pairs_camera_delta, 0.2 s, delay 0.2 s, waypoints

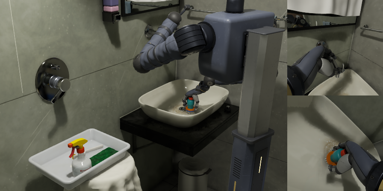R 282 71 2069, 0 92 38, -79 -24 57, 50, tips 16 15 124, 21 80 125, 4 79 125, -13 73 122, -27 75 109. L 181 -360 1965, 39 48 79, 59 53 -61, 20, tips 15 -23 124, 16 -72 126, 6 -43 74, -10 -40 66, -22 -39 59. Base. Camera 1622, 0 -93 -38

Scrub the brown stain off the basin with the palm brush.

R: position x=+26 y=-9 z=+25 rotation rx=-0.5 ry=+0.0 rz=-0.1 grip=-14 thumb thumb_x=+1 thumb_y=+25 thumb_z=-5 index index_x=-1 index_y=-15 index_z=-2 middle middle_x=+0 middle_y=-8 middle_z=-1 little little_x=+0 little_y=+0 little_z=+0 | L: position x=+0 y=+0 z=+1 rotation rx=-0.1 ry=+0.0 rz=+0.0 grip=-1 thumb thumb_x=+0 thumb_y=+0 thumb_z=+0 index index_x=+0 index_y=+0 index_z=+0 middle middle_x=+0 middle_y=+0 middle_z=+0 ring ring_x=+0 ring_y=+0 ring_z=+0 little little_x=+0 little_y=+0 little_z=-1 | base forward=+0 left=+0 turn_left=+0.0
